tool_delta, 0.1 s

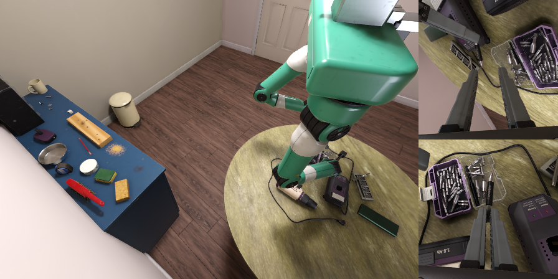R 622 915 538, 45 75 48, 60 14 -78, 6. L 602 852 626, 48 77 -41, -36 60 71, 30. Base. Camera 1017, -1 78 62, 100 2 0

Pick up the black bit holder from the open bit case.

R489498476497503513494 L500500500500500500500 B500500500
